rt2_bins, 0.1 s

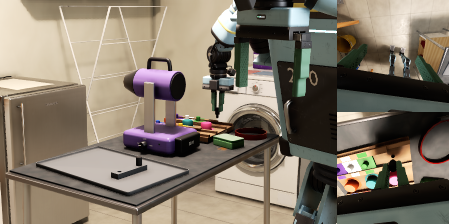R -200 -681 94, 0 0 -100, -38 93 0, 17. L 526 215 360, 0 0 -100, 0 -100 0, 110. Base. Camera 1165 781 483, -60 -78 -20, -79 61 0

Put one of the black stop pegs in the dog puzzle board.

0 128 128 122 128 128 128 233 128 128 128 128 128 128 0 128 128 128
